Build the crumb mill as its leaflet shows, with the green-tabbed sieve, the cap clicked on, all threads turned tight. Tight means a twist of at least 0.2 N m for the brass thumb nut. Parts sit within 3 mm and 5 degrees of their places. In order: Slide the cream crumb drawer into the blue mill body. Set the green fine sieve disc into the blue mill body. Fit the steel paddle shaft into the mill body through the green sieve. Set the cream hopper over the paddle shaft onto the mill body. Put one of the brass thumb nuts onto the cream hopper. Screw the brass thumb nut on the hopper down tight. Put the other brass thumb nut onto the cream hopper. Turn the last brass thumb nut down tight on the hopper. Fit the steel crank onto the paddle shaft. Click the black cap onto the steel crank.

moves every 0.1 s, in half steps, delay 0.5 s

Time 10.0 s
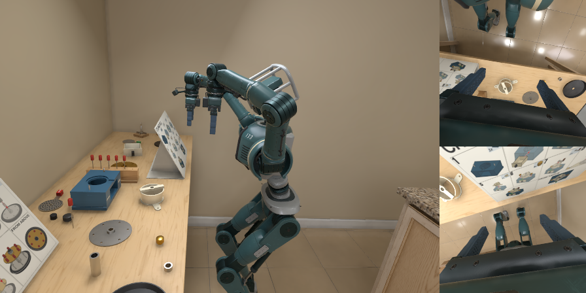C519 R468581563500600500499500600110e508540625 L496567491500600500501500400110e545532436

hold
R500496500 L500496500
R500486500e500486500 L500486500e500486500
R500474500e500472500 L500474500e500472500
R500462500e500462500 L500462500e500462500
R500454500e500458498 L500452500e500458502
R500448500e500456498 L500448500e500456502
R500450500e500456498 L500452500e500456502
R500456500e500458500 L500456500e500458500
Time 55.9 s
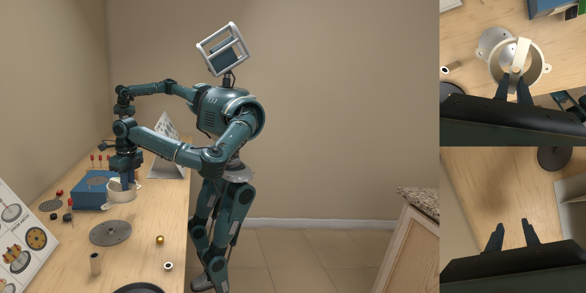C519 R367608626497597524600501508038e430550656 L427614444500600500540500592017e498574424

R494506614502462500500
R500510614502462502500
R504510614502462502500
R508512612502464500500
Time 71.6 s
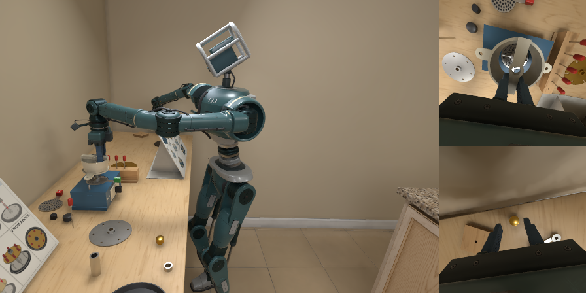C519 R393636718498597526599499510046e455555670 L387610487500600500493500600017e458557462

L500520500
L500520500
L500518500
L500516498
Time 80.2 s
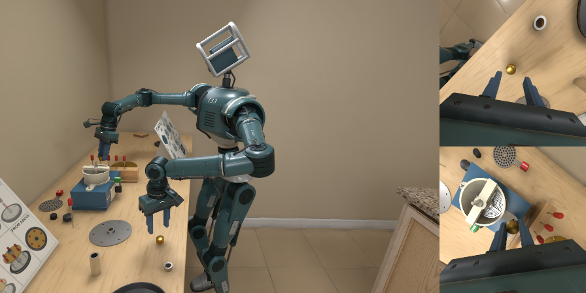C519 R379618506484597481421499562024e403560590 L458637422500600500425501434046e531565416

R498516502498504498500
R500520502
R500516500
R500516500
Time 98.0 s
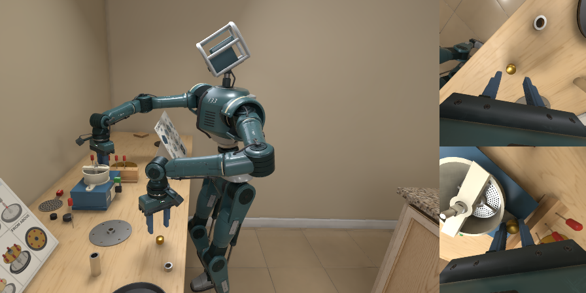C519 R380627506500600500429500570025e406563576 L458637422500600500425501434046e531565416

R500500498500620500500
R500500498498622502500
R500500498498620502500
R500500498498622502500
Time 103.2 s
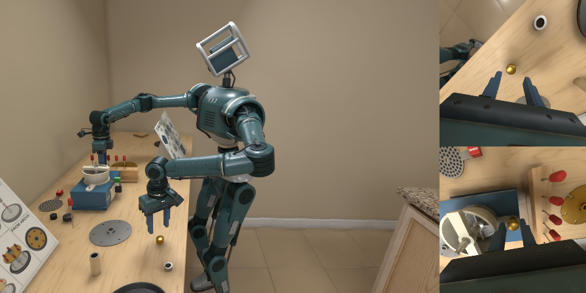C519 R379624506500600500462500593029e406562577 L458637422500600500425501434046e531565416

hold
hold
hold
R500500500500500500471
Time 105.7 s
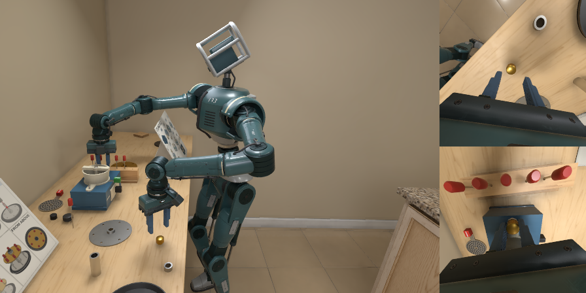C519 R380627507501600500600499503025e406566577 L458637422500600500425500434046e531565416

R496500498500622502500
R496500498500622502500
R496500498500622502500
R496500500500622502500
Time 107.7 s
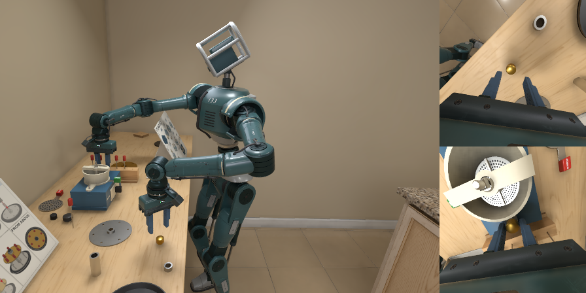C519 R379625507500600500400500503030e406568577 L458637422500600500425501434046e531565416

R500500500500386500500
R500500500500386500500
R500500500500386500500
R500500500500386500500
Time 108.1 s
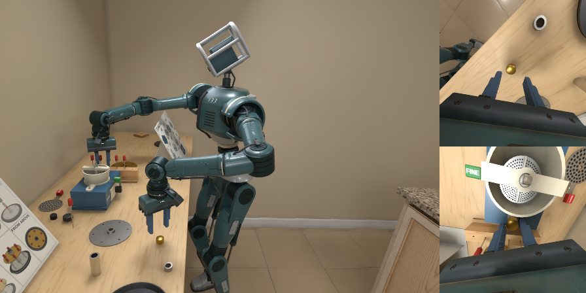C519 R380624507500600500431500427030e406567577 L458637422500600500425501434046e531565416

R500500500500386500500
R500500500502386500500
R500500500502386500500
R500500500500386500500
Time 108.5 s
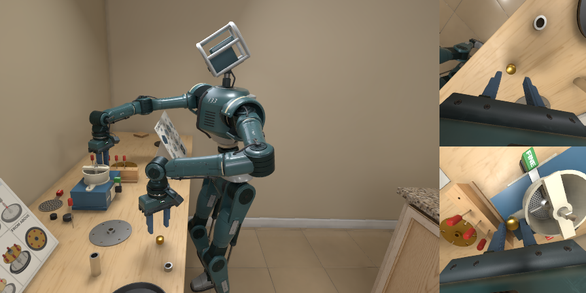C519 R380624507500600500498500400030e406566577 L458637422500600500425501434046e531565416

R500500500500384500500
R500500500500384500500
R500500500500384498500
R500500500500386498500
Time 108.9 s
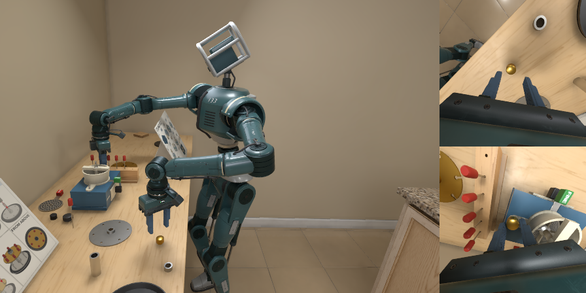C519 R380624507500600500573500432030e406565577 L458637422500600500425501434046e531565416

R500500500500386500500
R500500500500386500500
R500500500500386500500
R500500500500386500500
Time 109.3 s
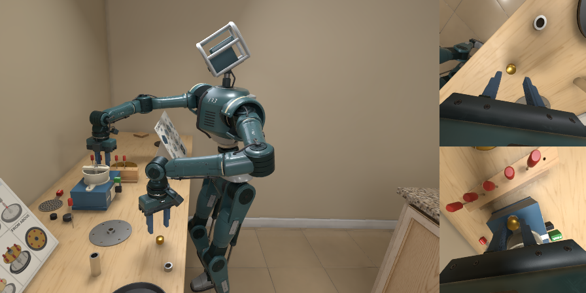C519 R380624506500600500599500510030e406564577 L458637422500600500425501434046e531565416

R500500500502386500500
R500500500502386500500
R500500500500386500500
R500500500500384500500
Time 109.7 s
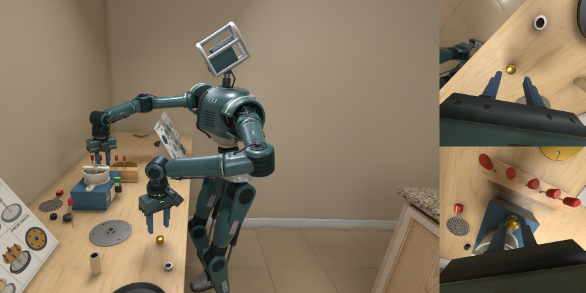C519 R380624507500600500558500581030e406563577 L458637422500600500425501434046e531565416

R500506500502412500500
R500518500502456500500
R500522500500488500500
hold
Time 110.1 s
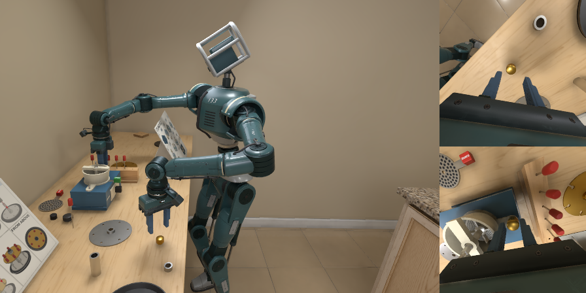C519 R380624506500600500478500598030e406563577 L458637422500600500425501434046e531565416

hold
hold
R500500500500500500470
hold
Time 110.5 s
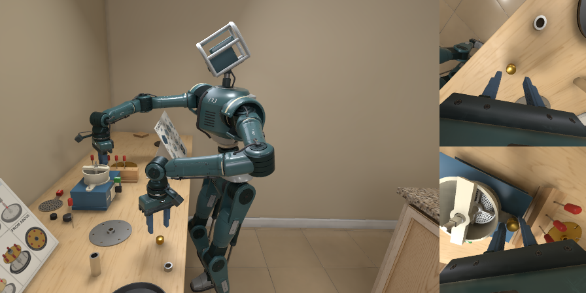C519 R380627506500600500433500574030e406564576 L458637422500600500425501434046e531565416

hold
hold
R500500500500528500500
R500500500500574500500
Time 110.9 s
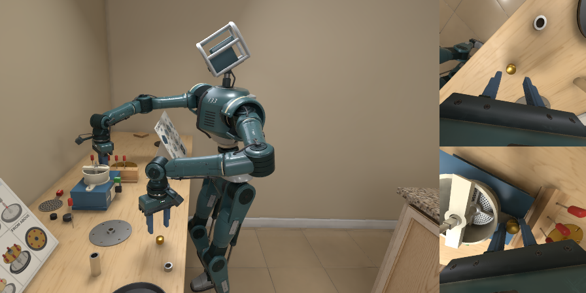C519 R380627507500600500433500574027e406564577 L458637422500600500425501434046e531565416

R500500500500608500500
R500500500498620500500
R500500500498622500500
R500500500498620500500
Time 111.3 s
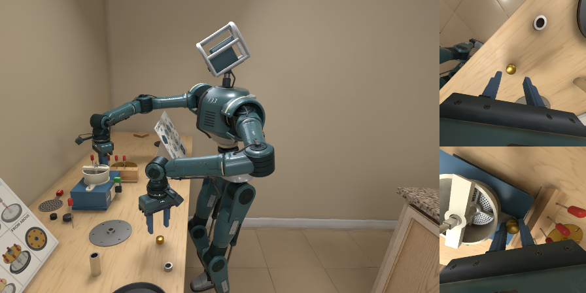C519 R380627507500600500438500579025e406564577 L458637422500600500425501434046e531565416

R500500498498620500500
R500500498498622502500
R500500498498622502500
R500500498498622502500
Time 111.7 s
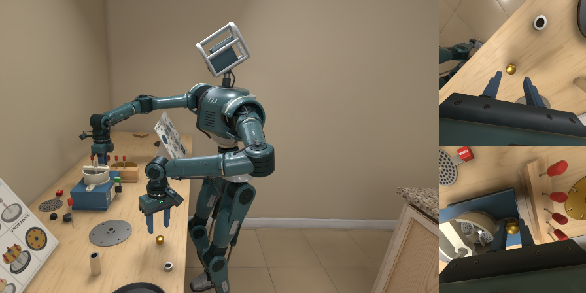C519 R380627507500600500517500598025e406565576 L458637422500600500425501434046e531565416

R498500498498620502500
R498500498500622502500
R498500498500620502500
R498500498500622502500
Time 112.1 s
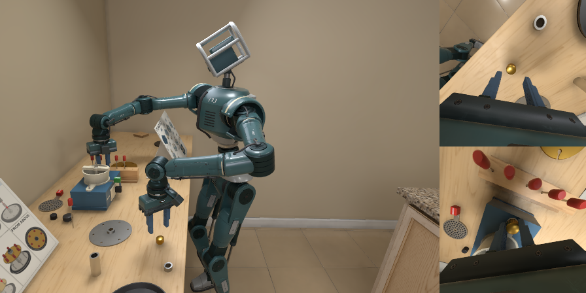C519 R380628507500600500588499548025e406565576 L458637422500600500425500434046e531565416

R498500498500622502500
R498502498500622502500
R498502498500624502500
R500502500500624502500
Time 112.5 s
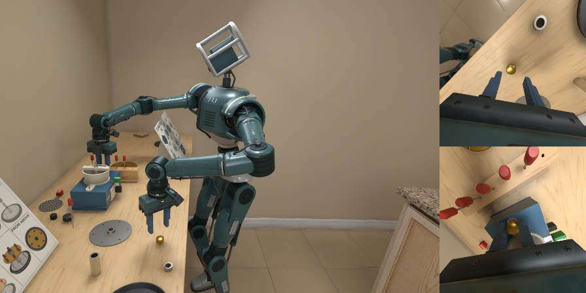C519 R380628507501600500593499463025e406566576 L458637422500600500425500434046e531565416

R500502500500604500500
R500500500500574500500
R500500498500548500500
R500500498500540500500
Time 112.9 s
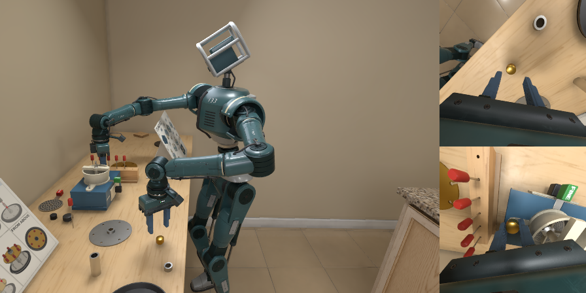C519 R380628507500600500529500404025e406567577 L458637422500600500425500434046e531565416

R500500498500538500500
R500500498500540500500
R500500498500540500500
R500500498500540500500
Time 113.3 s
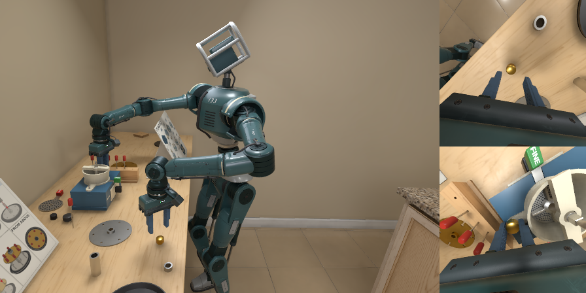C519 R379628507500600500472500404025e406568577 L458637422500600500425501434046e531565416

R498500498500532500500
hold
hold
hold
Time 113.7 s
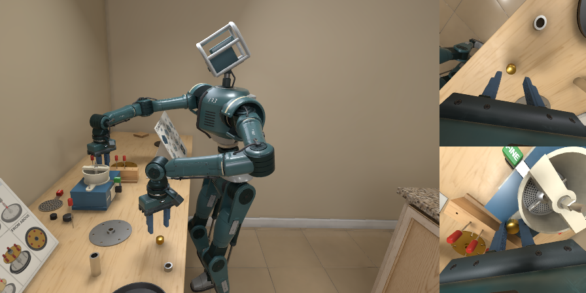C519 R380628507500600500448500415025e406568577 L458637422500600500425500434046e531565416

R500500498500512502500
R500500498500522502500
R498500498498528500500
R498500498498526500500
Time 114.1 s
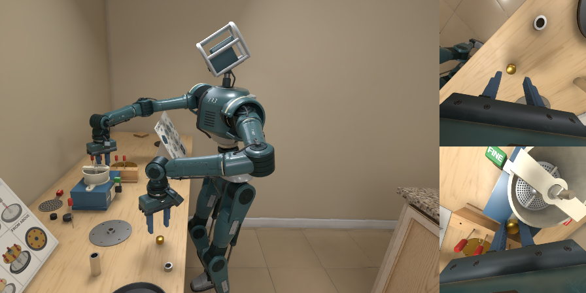C519 R380628507500600500436500423025e406569576 L458637422500600500425500434046e531565416

R498500498500518500500
hold
hold
R498500498498502500510
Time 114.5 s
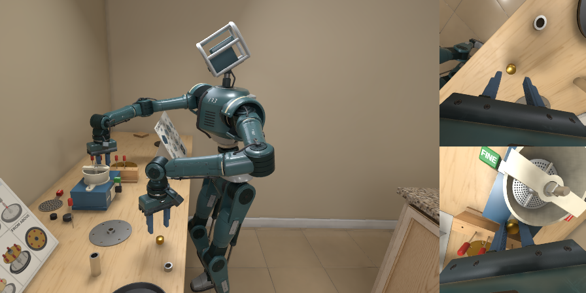C519 R380628507500600500427500431025e406569577 L458637422500600500425500434046e531565416

R498500498498502500505
hold
hold
R502496500 L500500500500498500500
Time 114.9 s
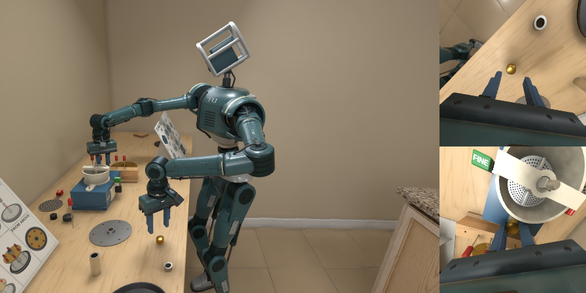C519 R380628507500600500423500436025e406569577 L458637422500600500425500434046e531565416

R502480500 L500496500500486500500
R500460500 L500494500500474500500
R500452500 L500490500500464500500
R500458502 L500490500500458500500
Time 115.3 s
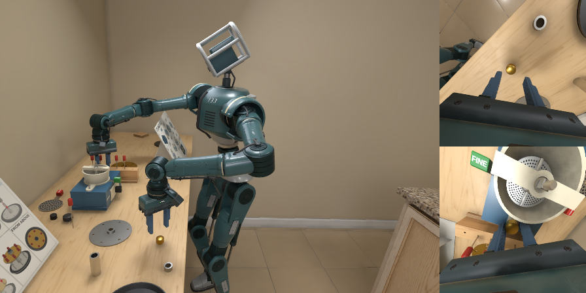C519 R379628506500600500422500437030e406569577 L458637422500600500425501434046e531565416

R500476502 L500502500498466500500
L500514500498480500500
R500500498 L500512500500492500500
hold
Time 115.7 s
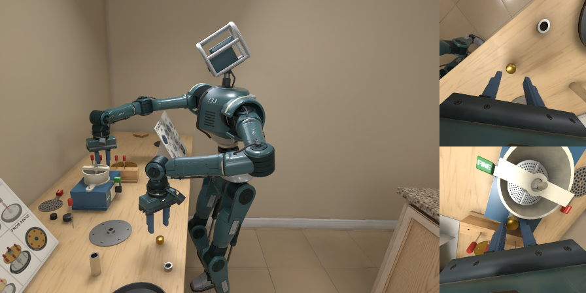C519 R380621506500600499422500437030e406566577 L458635422500600500437500422046e532565416

hold
hold
L502520504
L504540506
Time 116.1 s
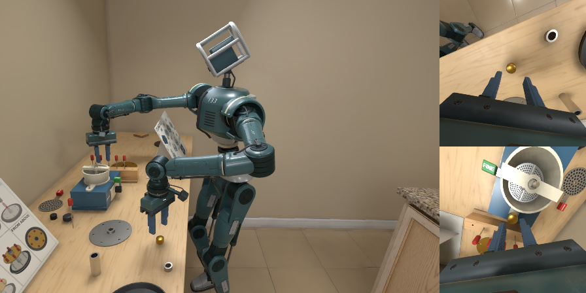C519 R379618507500600500422500437030e406564577 L458637422500600500452500412046e531566416

L504548504
L502544502
L500538502
L498532500
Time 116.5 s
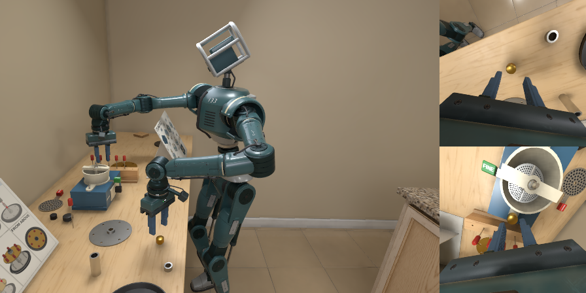C519 R380618506500600499422500437030e406564577 L459639422500600500452500412046e531566416

L500520500
L500508500
hold
L500500500500500500460
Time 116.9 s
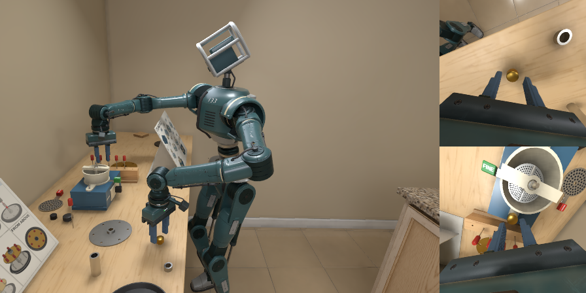C519 R380618506500600500422500437030e406564577 L459647423500600500451500413046e530569417

L500500500502500500460
L500500500500500500460
L500500500500500500465
hold
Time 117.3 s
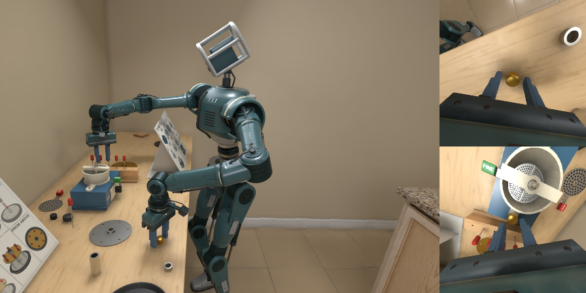C519 R380618506500600500422500437030e406564577 L459650423500600500452500413046e530570417

hold
L500496500
L500478500
L500458500
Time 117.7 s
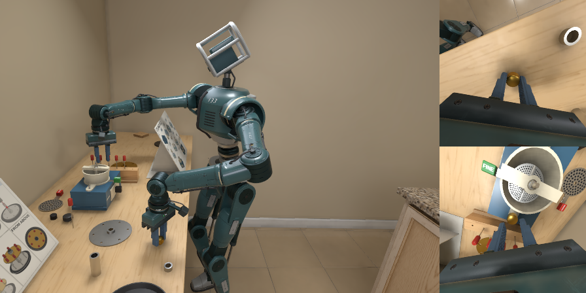C519 R380618506500600500422500437030e406564577 L459650423500600500452500413025e530570417

L500452500
L502458500
L500476500
hold
hold
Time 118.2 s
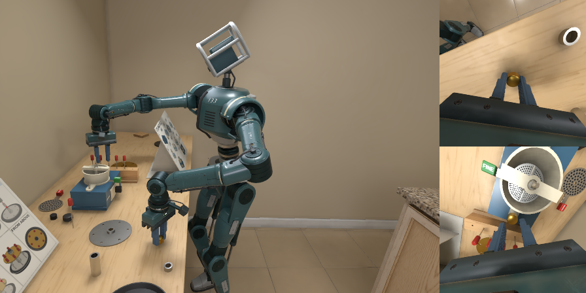C519 R380618506500600500422500437030e406564577 L459647423500600500451500413025e531569417

hold
R500482500 L496488508500514500500
R500462500 L489478516500528500500
R500446502 L481466525500544500500
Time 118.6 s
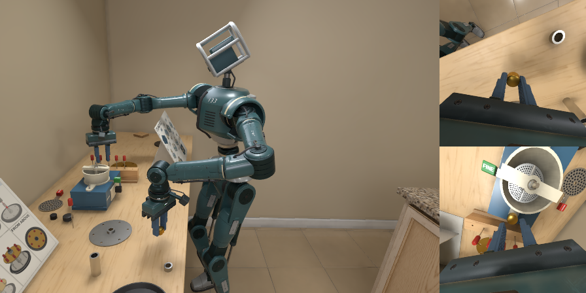C519 R380618506500600500422500437030e406564577 L459640423500600500452500413025e532567417

R500444502 L479458531500556500500e478484497
R500452500 L477456531498558500500e478484497
R500464500 L479460527498554500500
R500480500 L483470521500542500500
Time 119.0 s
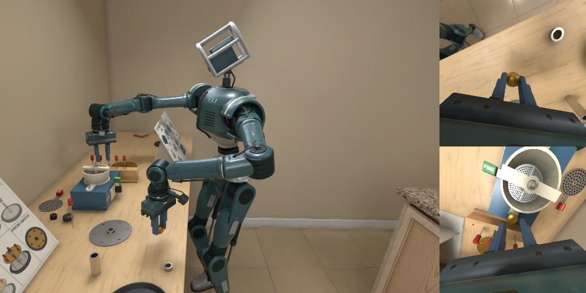C519 R380614506500600499422500437030e405562577 L458638424500600500443500418025e531567416

L489478516500528500500
L496490508500514500500
L498496504
hold
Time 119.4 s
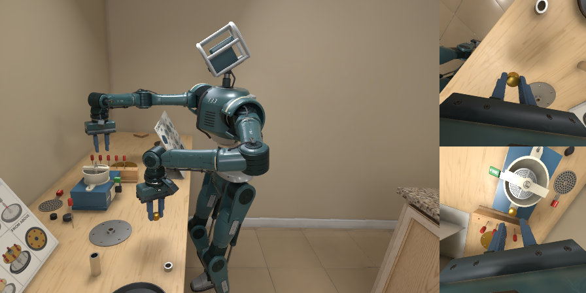C519 R380604507500600499422500437030e405557577 L453629431500600499415500447025e526564416

hold
B500500499
B502504491
B507511476
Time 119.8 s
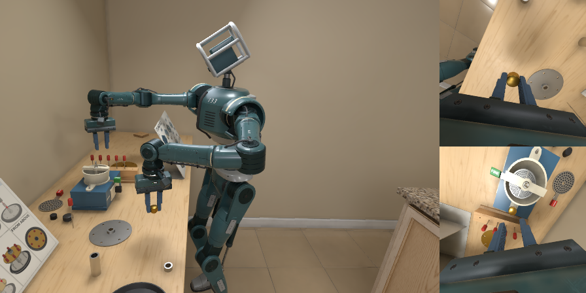C519 R379603507500600500422500437030e405557577 L452626433500600500409500459025e524564416

B512519458
B516525445
L498502498 B519528437
B520529433
B519529434
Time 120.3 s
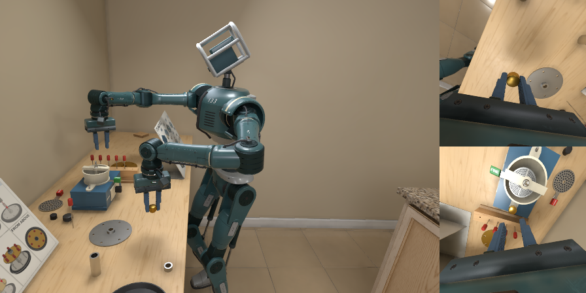C519 R378603509500600499420499439030e406557578 L448626433500600499408500461025e520564414

B517525442
B513520454
B509514469
B504506486
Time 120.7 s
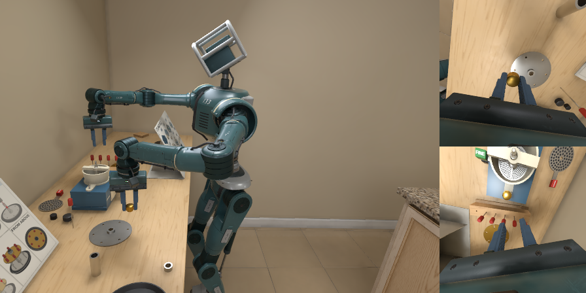C519 R370603521500600499411500455030e410557584 L425626433500600500402500479025e493564402

hold
hold
hold
hold
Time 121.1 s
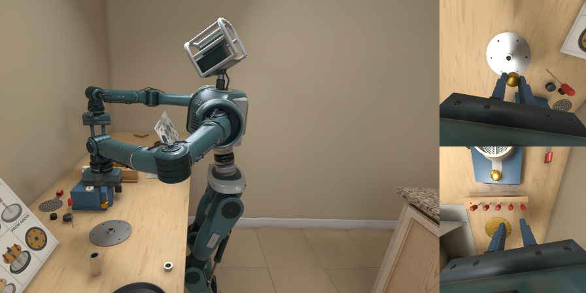C519 R365603531500600499405500468030e414557588 L407627436500600500400500493025e470564396

hold
hold
E501500
E508500
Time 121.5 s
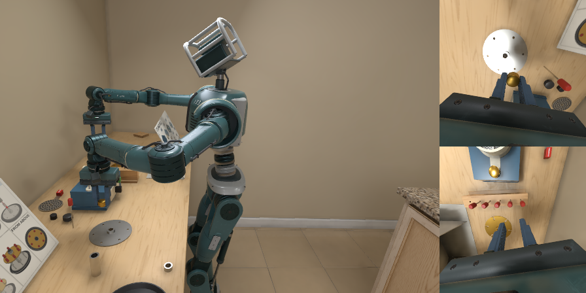C519 R366603532500600499405500468030e414557588 L407626437500600500400500493025e469564396

E517500
E520500
hold
hold
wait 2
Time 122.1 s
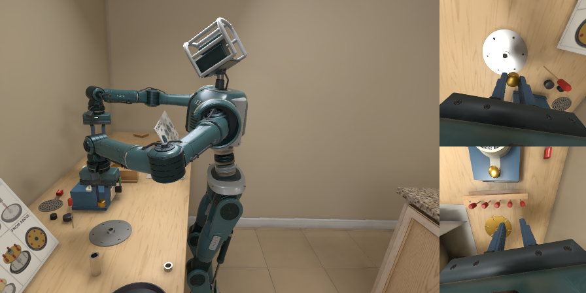C519 R365603531500600500405500468030e414557588 L407626437500600500400500493025e469564396

hold
hold
hold
R509498527500504500514 L487490516500494500500
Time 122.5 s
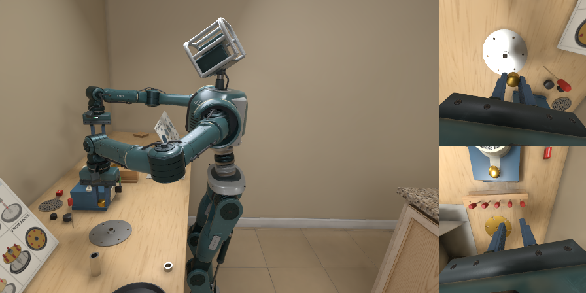C519 R365603531500600500405500468030e414557588 L407626437500600500400500493025e469564396

R518494555502510500500 L473480532500486500500
R523492585502516500500 L459468550500478500500
R529490600502518500500 L449460560500474500500
R534488609502520500500 L443458568498470500500
R537488612504522499500 L441456570498470500500
R535488613504522499500 L441456570500470500500
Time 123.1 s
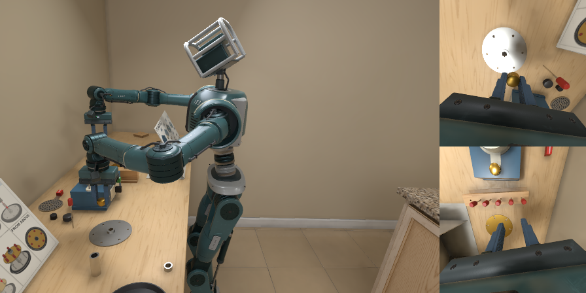C519 R367602537500600500404500472043e415557594 L404625440500600500401500488025e466564397

R534488611504520499500 L442464566500470500500
R534486611504520499500 L452498555500476502500
R536488611504520499500 L469534539500484502500
R536488611504520499500 L484548518500490500500
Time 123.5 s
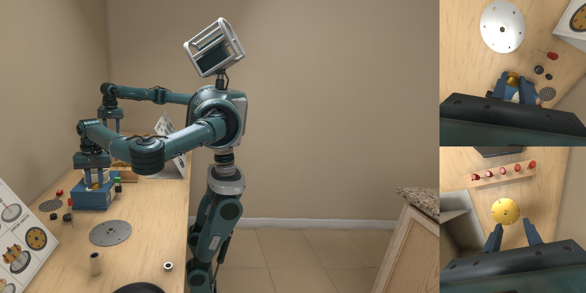C519 R375600562500600502401500488044e422557615 L391615456500600499406500465025e451563407

R536490611504520499500 L495540503
R534492611504520499500 L500522498
R534494611502520500500
R534498611502520500500 L500500500
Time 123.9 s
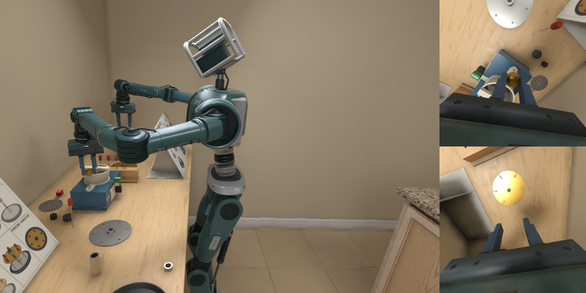C519 R382597583500600504400500501044e434557633 L383615466500600500413500451025e440563418

R536500611503520497500
R534500611503522497500
R534498611504522499500
R534500611504520499500
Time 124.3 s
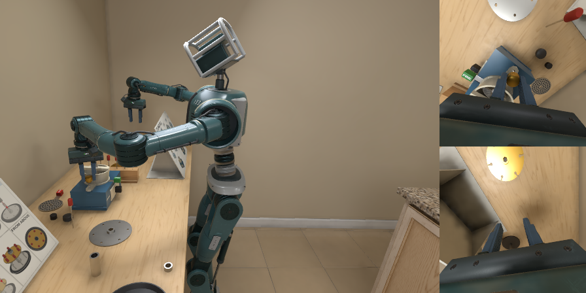C519 R390595610501600506402500518044e449557646 L382621467500600500414500450025e440566419

R536500611504520499500
R536502609504520499500
R534504611504520499500
R534514609503522497500
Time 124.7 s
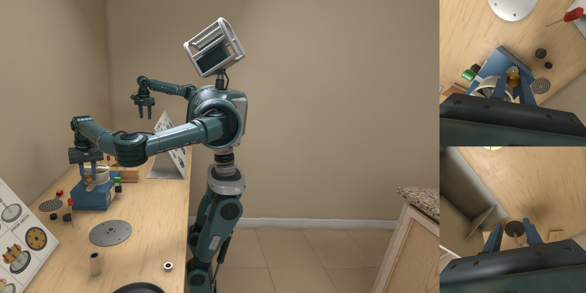C519 R397595631503600508405500531044e464556653 L382621467500600500413500450025e440566419

R535526607503522497500
R531544599504522499500
R530558594504522499500
R528572586503522497500
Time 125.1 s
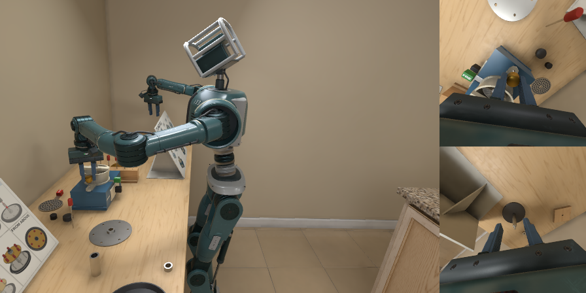C519 R405596654505599510411500545044e475555656 L382621467500600500413500450025e440566419

R524578579503520497500
R523582577504520499500
R523582575502520500500
R522580573502520500500
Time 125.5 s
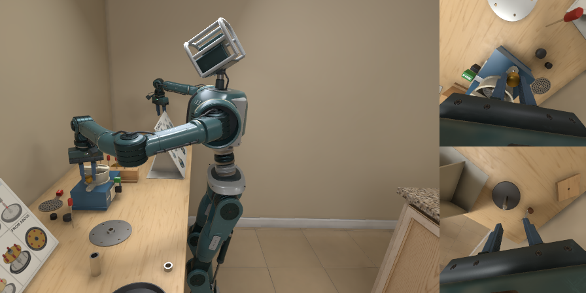C519 R412604676508599511420500559044e481555657 L382621467500600500413500450025e440566419

R519576565504518499500
R513566542
R504552517502504500500
R499528502
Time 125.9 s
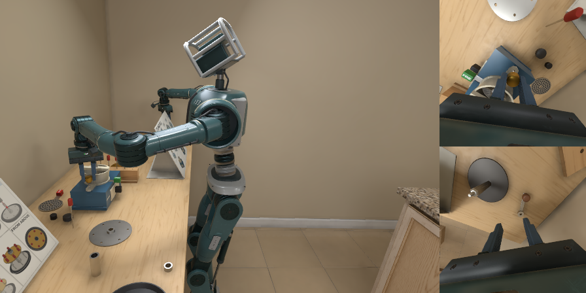C519 R417622693512599511430501571044e479557657 L382621467500600500413500450025e440566419

hold
hold
R500500500
hold
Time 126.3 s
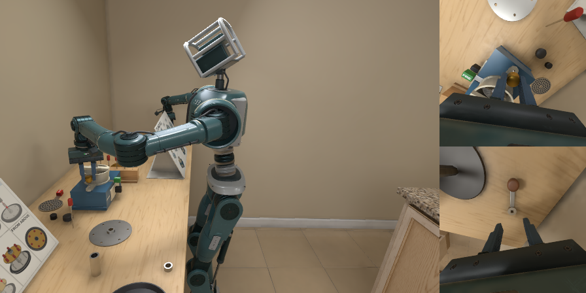C519 R421636703514598511436500577044e473561656 L382621467500600500413500450025e440566419

L498508500
L497518503500498502500
L499520502
L500518502
L500516500
